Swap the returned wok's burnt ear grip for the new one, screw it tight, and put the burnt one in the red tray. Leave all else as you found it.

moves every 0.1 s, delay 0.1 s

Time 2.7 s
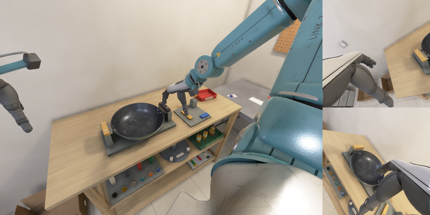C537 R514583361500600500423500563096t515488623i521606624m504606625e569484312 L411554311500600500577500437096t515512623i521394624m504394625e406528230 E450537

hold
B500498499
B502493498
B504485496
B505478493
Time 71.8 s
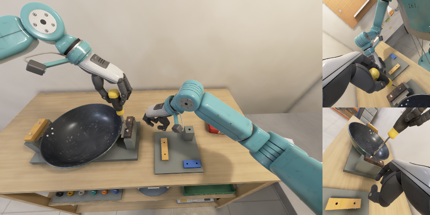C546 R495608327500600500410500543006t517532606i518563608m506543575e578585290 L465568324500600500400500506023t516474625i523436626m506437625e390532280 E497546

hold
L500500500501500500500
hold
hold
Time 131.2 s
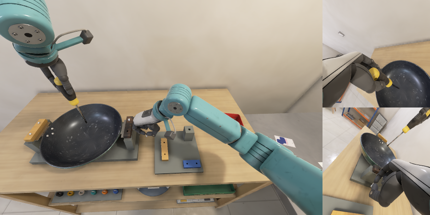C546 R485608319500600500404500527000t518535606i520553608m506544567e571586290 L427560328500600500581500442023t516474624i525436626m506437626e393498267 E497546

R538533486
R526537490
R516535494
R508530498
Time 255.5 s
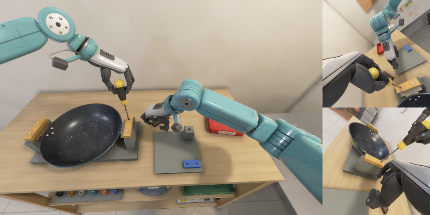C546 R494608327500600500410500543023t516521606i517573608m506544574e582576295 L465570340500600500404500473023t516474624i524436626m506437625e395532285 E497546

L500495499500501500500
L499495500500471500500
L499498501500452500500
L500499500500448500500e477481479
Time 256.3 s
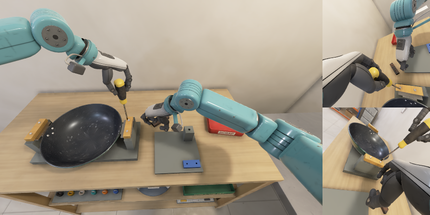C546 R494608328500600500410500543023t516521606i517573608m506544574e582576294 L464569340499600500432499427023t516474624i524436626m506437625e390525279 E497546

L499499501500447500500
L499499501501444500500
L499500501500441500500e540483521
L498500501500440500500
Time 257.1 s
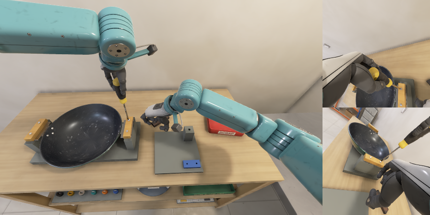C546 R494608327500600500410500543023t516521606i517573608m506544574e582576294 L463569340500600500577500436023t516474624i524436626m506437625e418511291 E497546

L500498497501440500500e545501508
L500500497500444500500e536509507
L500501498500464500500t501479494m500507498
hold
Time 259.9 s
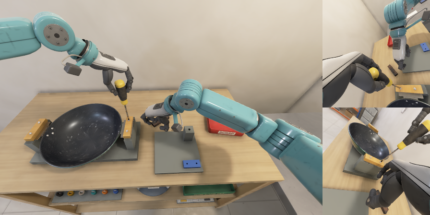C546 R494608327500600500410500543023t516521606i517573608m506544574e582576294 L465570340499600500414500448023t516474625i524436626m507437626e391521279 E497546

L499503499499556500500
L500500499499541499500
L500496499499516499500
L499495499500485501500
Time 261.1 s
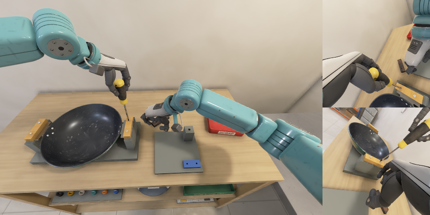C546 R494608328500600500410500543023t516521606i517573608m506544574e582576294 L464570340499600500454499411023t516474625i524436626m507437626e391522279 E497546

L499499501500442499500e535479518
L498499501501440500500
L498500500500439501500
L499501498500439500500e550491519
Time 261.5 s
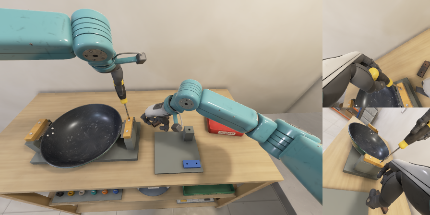C546 R494608328500600500410500543023t516521606i517573608m506544574e582576294 L463569340500600500543500410023t516474625i524436626m507437626e404514286 E497546

L499501498499440500500e556479511
L499500498499440501500e557477505
L500498497500439501500e550492506
L500499497501439500500e542506508
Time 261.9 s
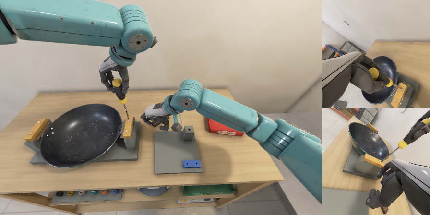C546 R494608327500600500410500543023t516521606i517573608m506544574e582576295 L463569339500600500597500475023t516474625i524436626m507437626e427507292 E497546

L500500498500453500500e530507505
L500500499500477500500
hold
hold
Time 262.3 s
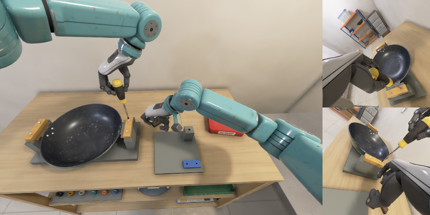C546 R494608328500600500410500543023t516521606i517573608m506544574e582576294 L463569338500600500596500528023t516474625i524436626m507437626e439509294 E497546

hold
hold
L500500500
L501500499
L501500498
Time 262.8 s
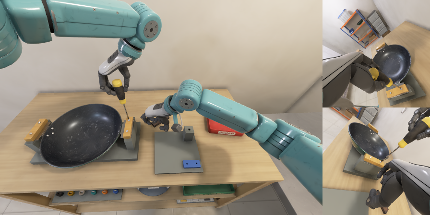C546 R494608328500600500410500543023t516521606i517573608m506544574e582576294 L463569338500600500596500528023t516474625i524436626m507437626e439509294 E497546

L501502498
L501506499500501500500
L500507500500514500500t503479494m499508496
L499504502500536500500
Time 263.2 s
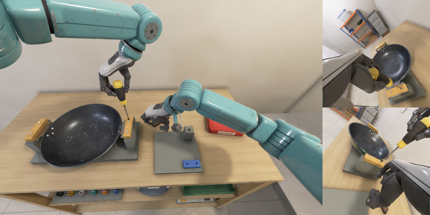C546 R494608328500600500410500543023t516521606i517573608m506544574e582576294 L463570338500600500596500527023t516474624i524436626m507437626e439510295 E497546

L498504503500553500500e470483489
L499503503499560500500t504477493i498512496m500508497e463483486
L500503503499562500500t503476493i498513496
L501503502500562500500t503476492m500509497e453495484
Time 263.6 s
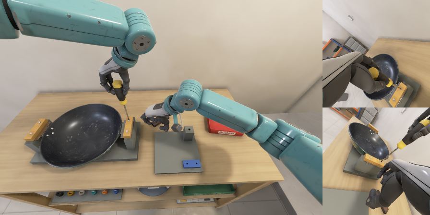C546 R494608328500600500410500543023t516521606i517573608m506544574e582576295 L463571339500600501597500474023t516474625i524436625m506438625e428503291 E497546

L501503502500562500500
L501503501500562500500
L502503501500560500500e451515481
L502503500500557500500t502478494
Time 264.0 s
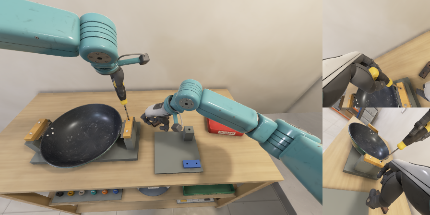C546 R494608328500600500410500543023t516521606i517573608m506544574e582576295 L463571340500600500530500405022t516474624i524436626m506437625e407504283 E497546

L502503500500554500500
L501503500500550500500
L500503500500546500500t502479494i498512496m499507497
L501503500500545500500
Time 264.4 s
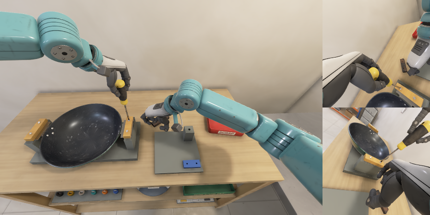C546 R494608328500600500410500543023t516521606i517573608m506544574e582576295 L464570340500600500455500411023t516474625i524436626m506438625e394512278 E497546

Re499500500 L501503500500546500500t502480495e496541511
L500503500500547500500t502480494e504551518
L499503499499552500500e517546523
L499503499499556500500t502479494
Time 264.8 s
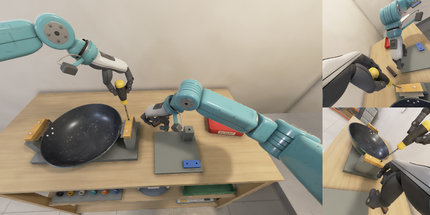C546 R494608328500600500410500543023t516521606i517573608m506544574e582576294 L465570340499600501410500457023t516474625i524436625m506438625e392527281 E497546

L501499499499539499500t502477493
L501495499500513499500i498513496m500507497
L499495500500482500500m500508497
L499497500500458501500
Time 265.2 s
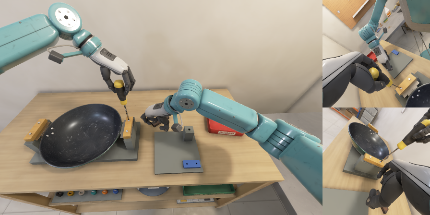C546 R494608327500600500410500543023t516521606i517573608m506544574e582576294 L465570339500600500400500507023t516474625i524436625m506438625e400534288 E497546

L499499501500448500500e474482478
L500499501500449499500
L500499500500451499500
L500500500500452500500t502478494i497512496m500508497
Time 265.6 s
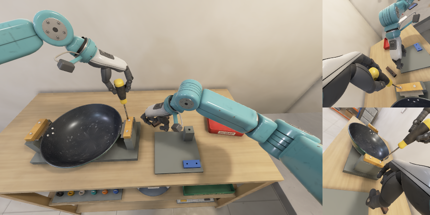C546 R494608328500600500410500543023t516521606i517573608m506544574e582577294 L464570340499600500417499445023t516474624i525436626m506437625e391528281 E497546

L499499501500451500500e508478501
L499499501500449499500
L499499501500445499500e525479513
L498500501500442500500
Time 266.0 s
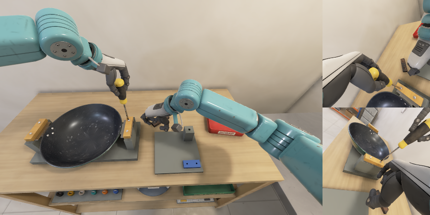C546 R494608328500600500410500543023t516521606i517573608m506544574e582577294 L464569340500600499473499404023t516474625i523436626m506437625e393520280 E497546

L498499500500440500500t502479494m500507497
L499500499500439500500e548487521
L499500498500439501500e551487518
L499500497499440501500e557478511
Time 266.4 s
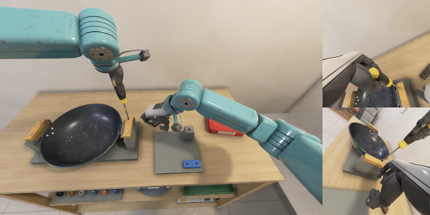C546 R494608327500600500410500543023t516521606i517573608m506544574e582576294 L463569340501600500554499416023t516474625i523436626m506437625e410513289 E497546

L500500496500440501500e556478505
L500499497500439501500e550493506
L501499497500440500500e543504507
L501500497500455500500e531504504
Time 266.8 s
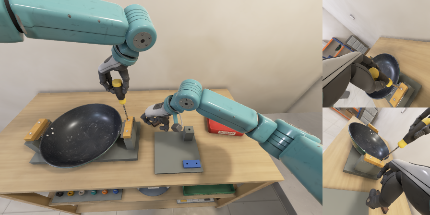C546 R494608327500600500410500543023t516521606i517573608m506544574e582576294 L463569339500600500599500488023t516474625i523436626m506437625e432507293 E497546

L501500499500479500500
L500500500500495500500
L500500500
hold
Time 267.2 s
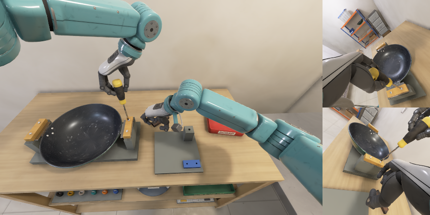C546 R494608327500600500410500543023t516521606i517573608m506544574e582576294 L463569338500600500596500528023t516474625i523436626m506437625e440508294 E497546

hold
L501500500
L502501501
L502504501500501500500
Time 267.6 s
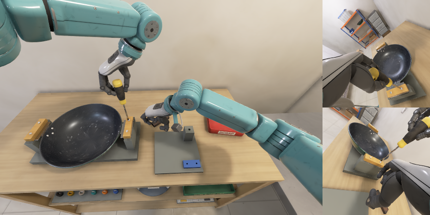C546 R494608327500600500410500543023t516521606i517573608m506544574e582576294 L463569338500600500596500528023t516474625i523436626m506437625e440508294 E497546

L501507501500505500500
L499505501500521500500
L499504501500536500500e482486493
L499504501500544500500e476483490
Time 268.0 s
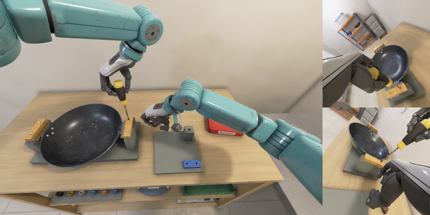C546 R494608328500600500410500543023t516521606i517573608m506544574e582576294 L464570339500600500599500516023t516474625i523436625m506437625e438508294 E497546

L500503502500547500500e471485489
L500503501499548500500t501478493m500508497
L500503501499547500500
L500503501500547500500e462496487
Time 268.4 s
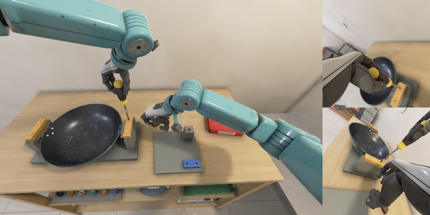C546 R494608328500600500410500543023t516521606i517573608m506544574e582577294 L463571339500600500588501453023t516474625i523436625m506437625e427502289 E497546

L501503501500546500500
L501503500499540500500
L500502500499535500500t502477493i499513496m499509497
L500503500500532499500e471508489
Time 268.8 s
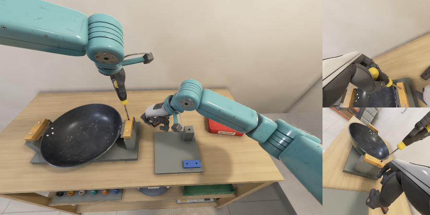C546 R494608328500600500410500543023t516521606i517573608m506544574e582577294 L464571340499600500543500410023t515474624i523436625m507437625e412502284 E497546

L500503500500532499500
L500502500500532500500
L500503500500531500500
L500503500500531500500e480512492
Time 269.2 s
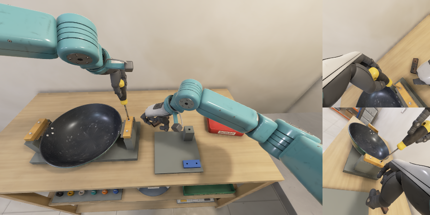C546 R494608327500600500410500543023t516521606i517573608m506544574e582576295 L464570340500600500499500400022t516474624i525436625m506437625e401505280 E497546

L500503500499532500500
L500503500499532500500t501478493i498512496m500507497
L500503500500531500500
L499503500500531500500
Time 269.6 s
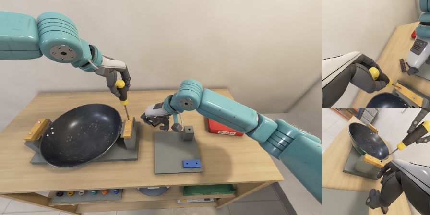C546 R494608328500600500410500543023t516521606i517573608m506544574e582576294 L464571340500600500456500410022t518474625i525436626m506438625e394510277 E497546

L500502500500532500500t498478493
L500502500500532500500
L500503500500530500500t496477493i497514496e501516507
L500503500500523500500
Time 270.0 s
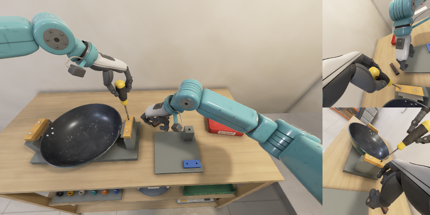C546 R494608327500600500410500543023t516521606i517573608m506544574e582576294 L465571340500600500422500438022t520474624i525435626m506439625e391518278 E497546

L500502499500516500500
L500502499499513500500t494477493i499516496
L499503500499512500500t493477492i499516495
L500503500500511500500
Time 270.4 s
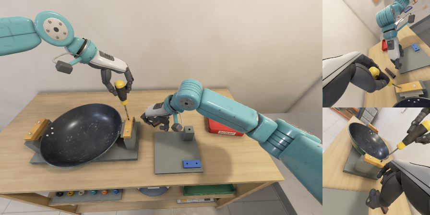C546 R494607327500600500410500543023t516521606i517573608m506544574e582576294 L465570340500600500409500459022t521473624i523434626m506439625e392521280 E497546

L500503500500511500500t492478493m500506498
L500503499500512501500
L499503500500512501500
L500503500500512500500t490478493i499514496m500505498
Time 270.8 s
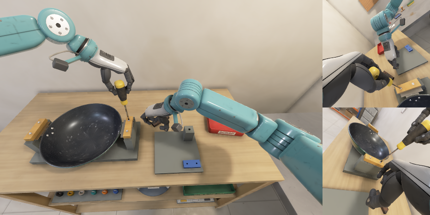C546 R494607327500600500410500543023t516521606i517573608m506544574e582576295 L465570340500600500404501473022t520474624i524434626m506439625e394524282 E497546

L500500500500497500500
L500500500
hold
hold
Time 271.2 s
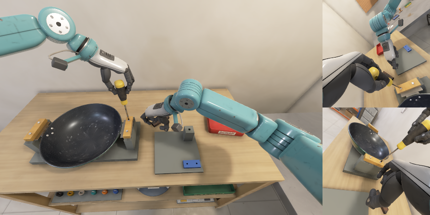C546 R494607327500600500410500543023t516521606i517573608m506544574e582576294 L465570340500600500404500473023t518474624i524435626m506438625e394524282 E497546

hold
L499501500500491500500t492479493
L499502499500482500500t491480493i498513496
L499502499500480500500e494487491
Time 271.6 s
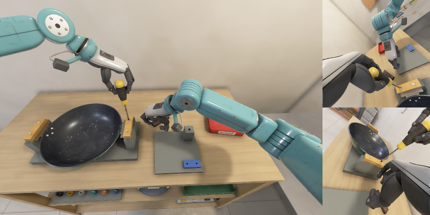C546 R494607327500600500410500543023t516521606i517573608m506544574e582576294 L465570340500600500405500468023t517474624i524435626m506437625e393524282 E497546

L499502500500484500500t495481494
L500502500500491500500t499479494m500509497
hold
Lt502478494
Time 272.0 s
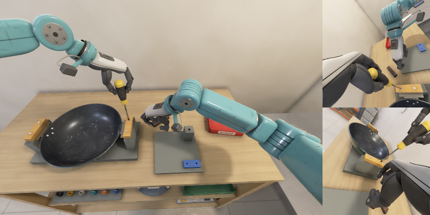C546 R494608327500600500410500543023t516521606i517573608m506544574e582576294 L465571340501600501415501447022t510474624i524437625m506436626e391520279 E497546

hold
hold
L499501500499495501500t503479494
L499501500499490501500
L500500500500492500500
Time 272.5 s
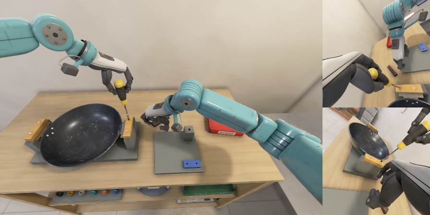C546 R494608327500600500410500543023t516521606i517573608m506544574e582576294 L465570339500600500418500442022t511474624i524437625m507436626e391519278 E497546

L500498500t504480494
L499495500
L500492500500503500500
L501491500500518501500t505480494i498510497
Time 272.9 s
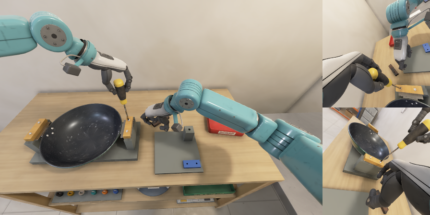C546 R494608327500600500410500543023t516521606i517573608m506544574e582576294 L464569339500600500421500439023t511474624i524437625m507436626e391518278 E497546

L501492500500533501500
L500494500499541500500
L501494500499540500500e520513519
L501496500500526499500t505480495e515504512
